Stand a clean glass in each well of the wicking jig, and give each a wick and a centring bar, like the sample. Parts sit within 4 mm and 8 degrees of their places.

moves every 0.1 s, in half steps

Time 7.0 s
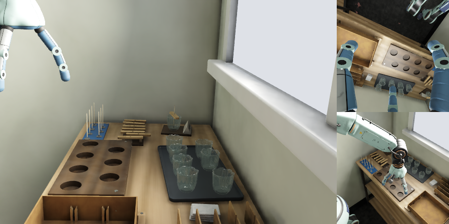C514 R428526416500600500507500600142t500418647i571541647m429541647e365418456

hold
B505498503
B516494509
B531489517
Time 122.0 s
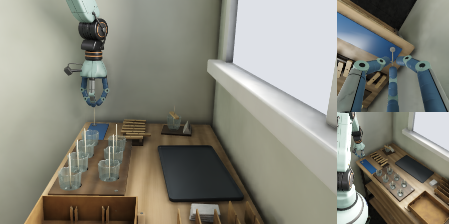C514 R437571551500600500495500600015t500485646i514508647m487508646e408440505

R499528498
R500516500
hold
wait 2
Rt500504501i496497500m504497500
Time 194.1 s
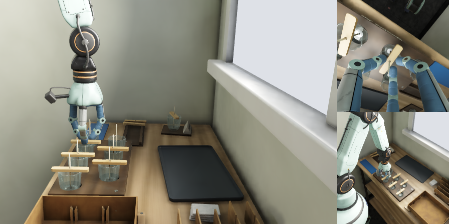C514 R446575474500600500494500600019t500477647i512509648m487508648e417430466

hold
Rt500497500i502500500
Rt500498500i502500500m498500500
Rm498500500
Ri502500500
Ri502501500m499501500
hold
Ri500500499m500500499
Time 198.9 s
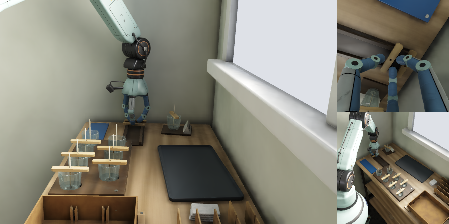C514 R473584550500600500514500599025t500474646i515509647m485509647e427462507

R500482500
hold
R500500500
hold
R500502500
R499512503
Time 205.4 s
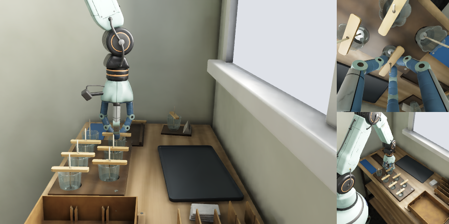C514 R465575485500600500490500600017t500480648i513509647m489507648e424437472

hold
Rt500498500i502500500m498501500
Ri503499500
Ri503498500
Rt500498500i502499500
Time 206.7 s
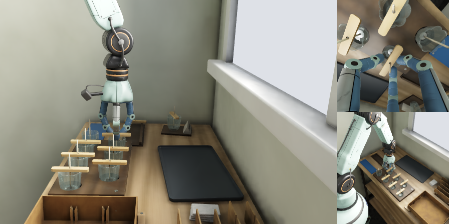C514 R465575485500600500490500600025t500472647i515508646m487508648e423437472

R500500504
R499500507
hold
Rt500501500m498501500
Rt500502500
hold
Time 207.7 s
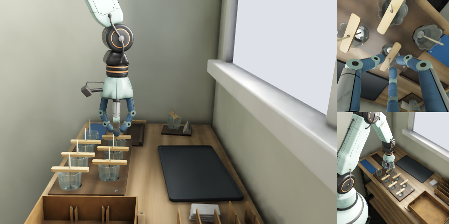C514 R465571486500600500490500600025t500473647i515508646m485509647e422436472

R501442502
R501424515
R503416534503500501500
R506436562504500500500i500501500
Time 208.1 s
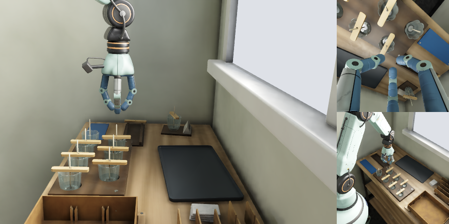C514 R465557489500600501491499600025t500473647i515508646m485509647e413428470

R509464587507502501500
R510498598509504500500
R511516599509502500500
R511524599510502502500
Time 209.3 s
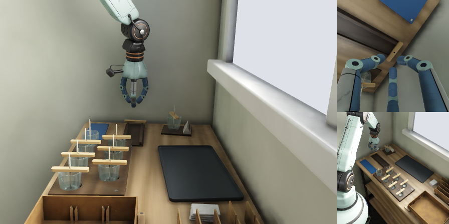C514 R472569554499598518496482598025t500473647i515509646m485509647e423449498

R507570550506502499500
R503564530
R503548510
R500526500
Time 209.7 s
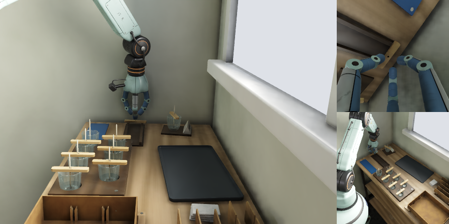C514 R473581560499598519497481598025t500473647i515509646m485509647e427459505

hold
R500500500
hold
R500502500
R501512502
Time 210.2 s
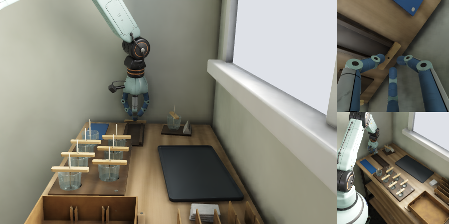C514 R473582560499598520497480598025t500473647i515509646m485509647e427459505

R501524502
R502526499
R502520490
R501510479
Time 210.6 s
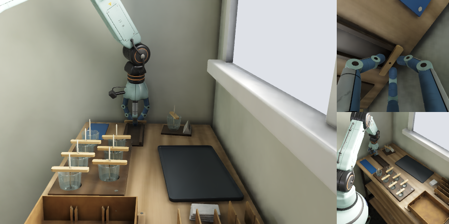C514 R473587558499598520497480598025t500473647i515509646m485509647e429463506

R501500470
R501490475
R499480485496500500500
R498476501479500502500
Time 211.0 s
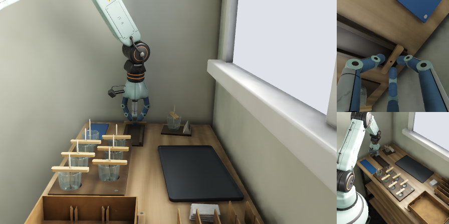C514 R473584554499599517497483598025t500473647i515509646m485509647e429460503

R499474512466500499500
R499484512472500498500
hold
hold
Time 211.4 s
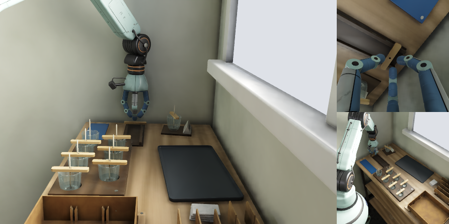C514 R473581555500600502497498600025t500473647i515509646m485509647e426461508

hold
R501514502
R502528504
R501530502500502500500
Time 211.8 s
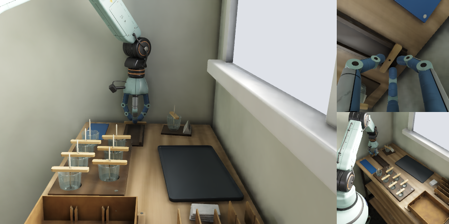C514 R473585556500600502497498600025t500473647i515509646m485509647e427464509

R500522500
R500512500
hold
hold
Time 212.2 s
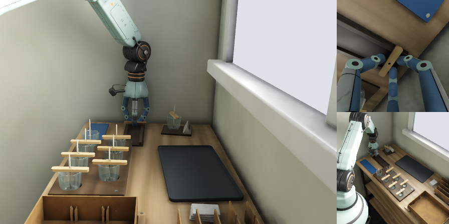C514 R473587556500600502498498600024t500473647i515509646m486509646e428466510

hold
Rt500502501i499499500m501499500
Ri499498500
hold
Rt500503499i499499500m501499500
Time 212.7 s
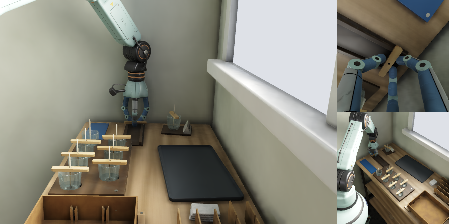C514 R473587556500600502498498600022t500475648i514508646m486508646e428466510

Rt500504499i498499500m501499500
Rm502499500
Rt500503500
Rt500503500i498499500
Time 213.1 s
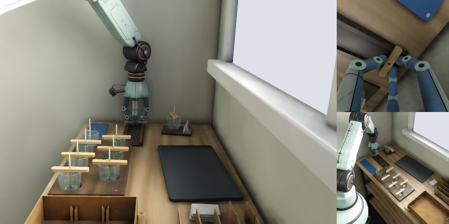C514 R473587556500600502498498600017t500478647i513507646m488507647e428466510

hold
Rt500504499m501498500
Rt500505498
Rt500506498
R500498500i499498500m500497500
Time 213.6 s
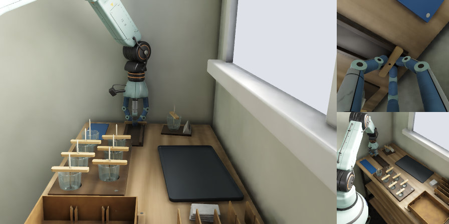C514 R473587556500600502498498600016t500480647i512508647m488508647e428466510

R500494500t500505498i500497500
R500488500
R499470494
R497450486
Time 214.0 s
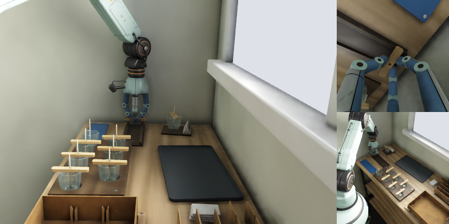C514 R473582555500600502497498600016t500480647i512508647m488508648e427463509

R490438467
R482434451
R471446432
R460464419498498501500
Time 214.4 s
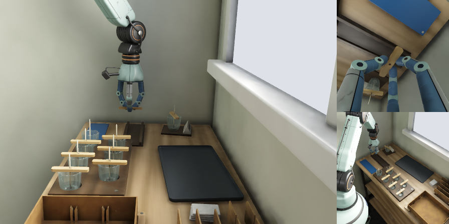C514 R468570543500600502497498600016t500480647i512508647m488508648e422449500

R456478415
R454482411
R453482409
R453484409
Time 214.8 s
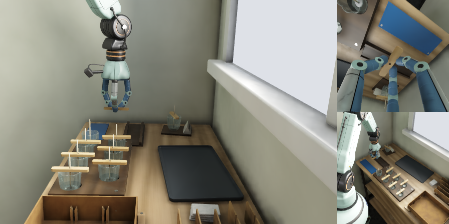C514 R458566523500600502497498600016t500480647i512508647m488508648e416437489

R453484409497498499500
R454484411
R457484416496498502500
R459486422
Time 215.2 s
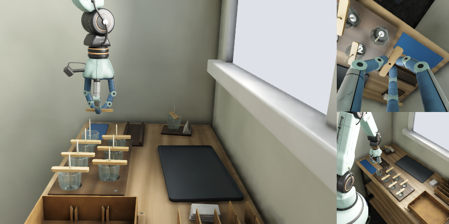C514 R448563505500600501495499600016t500480647i512508647m488508648e409428479

R469488437
R479492457
R489496478
hold
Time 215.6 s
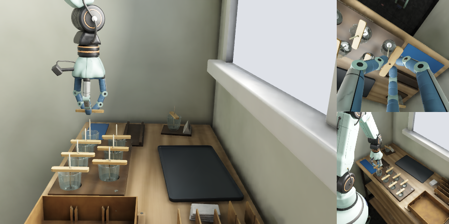C514 R444561497500600500495500600016t500480647i512508647m488508648e405424473

hold
hold
R500510496
R502516490
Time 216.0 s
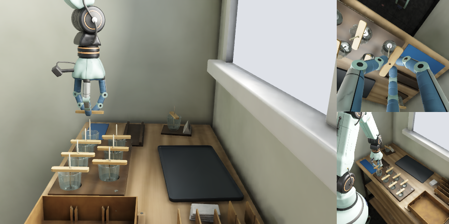C514 R444563496500600500495500600016t500480647i512508647m488508648e406425473

R502518490
R500516496
hold
hold
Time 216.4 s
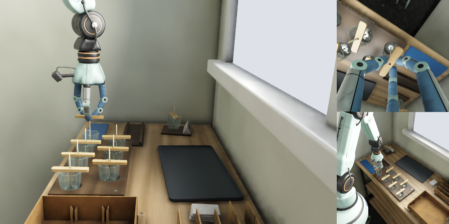C514 R444565495500600500495500600016t500480647i512508647m488508648e408426474

R500500500
hold
R500502500
R500506500
R500512500
R500518500
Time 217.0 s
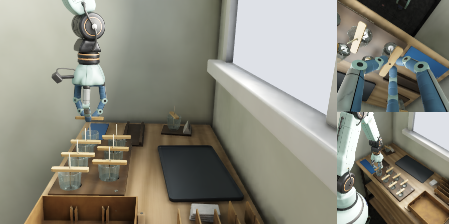C514 R444567495500600500495500600016t500480647i512508647m488508648e409427475

R502520499
R500526500
R501532502
R501528502
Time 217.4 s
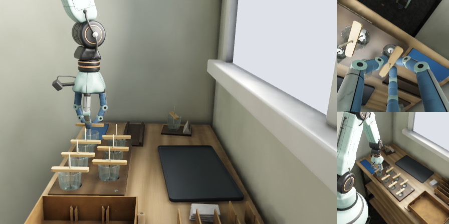C514 R444572495500600500495500600016t500480647i512508647m488508648e414430477

R500520500
R500510500
hold
R500500500
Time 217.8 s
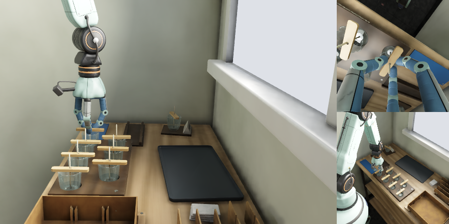C514 R445575495500600500495500600016t500480647i512508647m488508648e416432478

hold
Rt500498500i502501500m501500500
Rm501500500
Rm500499500
Rt500498500
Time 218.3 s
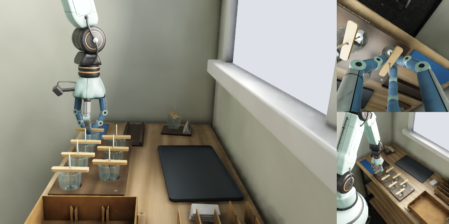C514 R444575495500600500495500600019t500478647i514509647m488508648e416432478

Rm499500500
Rt500498500
Rt500498500
Rm499501500
Rt500498500i501500500m498501500
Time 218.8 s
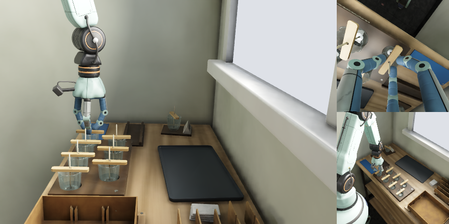C514 R444575495500600500495500600021t500475647i514509647m487508648e416432478

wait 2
Ri501500500m498501500
hold
R500498500t500507499i499499499m501499499
R501490502
R499478503
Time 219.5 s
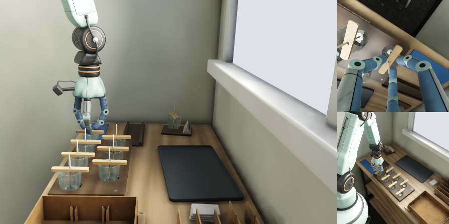C514 R444575495500600500495500600022t500477647i515509647m485509648e415432477

R499464503500498500500t500505500
R500456500500494500500t500501500i498499499m502499499
R500458496500476500500t500505498i492495496m508496496
R501468493500458500500t500502500i499500500m501500500
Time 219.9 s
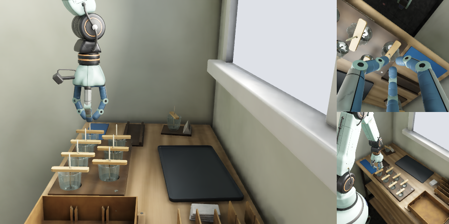C514 R444566495500600500487500599014t500483646i512507646m488507646e408426474

R501482493500454500500t500504499i496497498m505497498
R501492493500458500500t500507497i492495496m508495495
R502498495500466500500t500500501i503502502m497501501
R501500497500476500500
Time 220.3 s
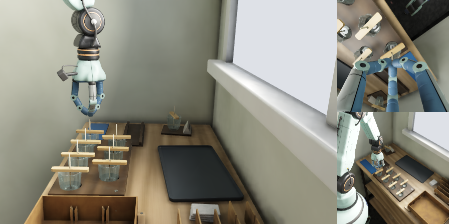C514 R445563494500600500458500591002t500489644i507503644m493503643e406425473

R501500497500488500500i506504503
hold
Rt500499500
hold
R500502500
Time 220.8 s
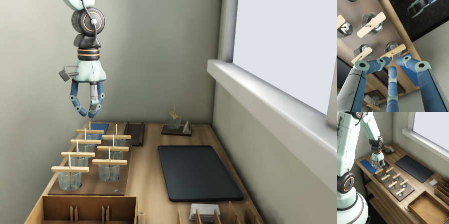C514 R445563494500600500453500588014t500485647i513507647m487507646e406425472

R501518502
R501534502
R500538500
R500532500
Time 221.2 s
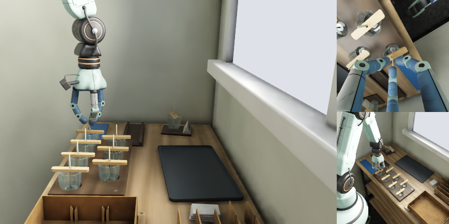C514 R445570494500600500453500588014t500484646i513507647m487507646e411428475

R498518501
hold
hold
hold
Rt500505500i496497500m504498500
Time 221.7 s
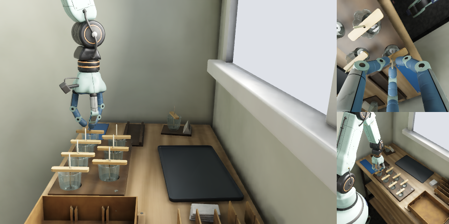C514 R445571494500600500453500588014t500484646i513507647m487507646e413429475

hold
Rt500505500i495497500m504498500
Rt500505500i495498500m505498500
Rt500505500i495498500m504498500
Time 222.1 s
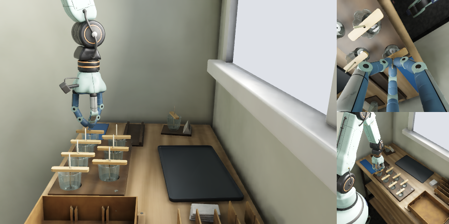C514 R445571494500600500453500588005t500490647i509505647m490505647e413429475

Rt500505500i495497500m505498500
Rt500501499i498498498m502499499
R500502500t500504497i494496495m506496496
hold
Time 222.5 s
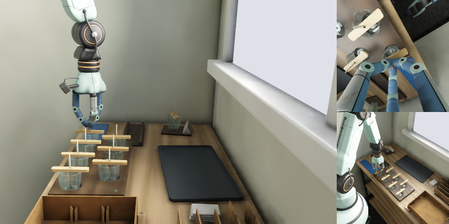C514 R445571494500600500453500588000t500492646i506503646m493504647e413429475

Ri494497497
Rm504497497
Ri495497497
hold
R500498500
R500492500
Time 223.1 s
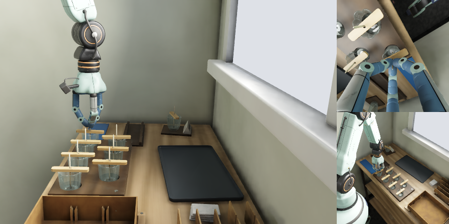C514 R445571494500600500453500588000t500492646i506504646m493504646e413430475

R500486500
R500490500
R500496500
hold
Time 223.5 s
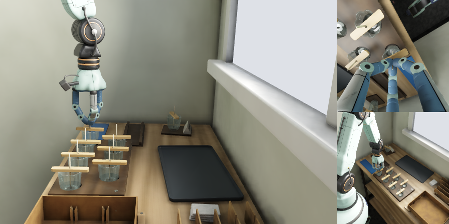C514 R445569494500600500453500588000t500492646i506504646m493504646e411428475

hold
hold
hold
hold
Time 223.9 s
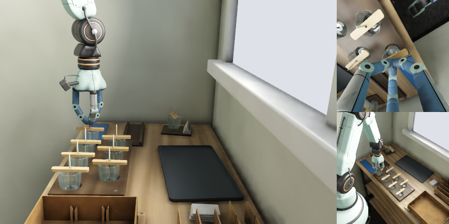C514 R445569494500600500453500588000t500492646i506504646m493504646e411428475

hold
R500504500
R500510500
R500512500
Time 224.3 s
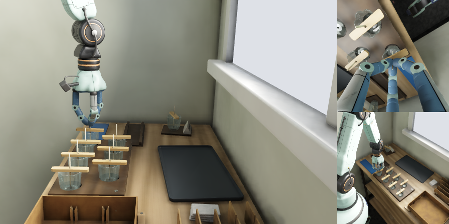C514 R445570494500600500453500588000t500492646i506504646m493504646e412429475

R500510500
R500510500
R500510500
hold
